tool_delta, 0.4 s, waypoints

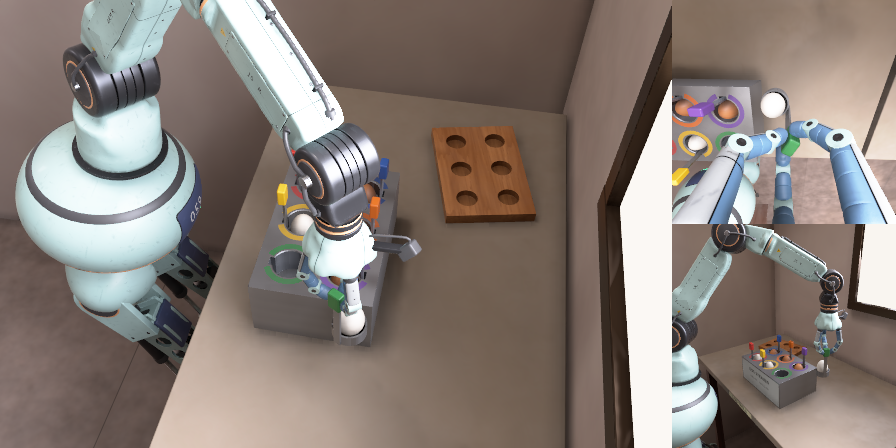R 2 847 618, 2 100 1, -65 2 -76, 10, tips 0 -3 145, 15 7 146, -17 8 146. Base. Camera 1088, 0 75 66, 100 1 0

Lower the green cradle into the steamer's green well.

R429492476500500582490t500512492i479492488m521492489 B500500500
